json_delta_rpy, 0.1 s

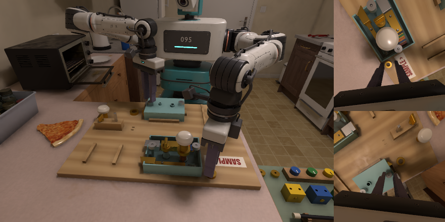R 355 -113 990, 1 -1 -100, -52 -85 0, 28. L 624 143 950, 0 0 -100, -97 24 0, 39. Base. Camera 968 95 1331, -83 -18 -53, -22 98 0

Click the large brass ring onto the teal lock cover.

{"right": {"position": {"x": 2.3, "y": -6.2, "z": 3.7}, "rotation": {"roll": -0.2, "pitch": 0.1, "yaw": 9.3}}}
